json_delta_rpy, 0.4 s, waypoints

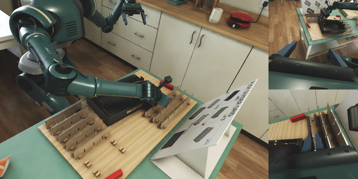R 624 -170 56, 38 67 -63, 87 -49 1, 15. L 377 256 228, 46 -69 -56, -83 -55 0, 110. Base. Camera 556 -855 633, -9 77 -63, 97 21 12

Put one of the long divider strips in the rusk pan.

{"right": {"position": {"x": 0.1, "y": -0.1, "z": 0.7}, "rotation": {"roll": 0.0, "pitch": 0.1, "yaw": 0.0}, "grip": 0.00}, "left": {"position": {"x": -0.1, "y": 0.2, "z": 0.1}}, "base": {"forward": -0.1, "left": 0.0, "turn_left": 0.0}}
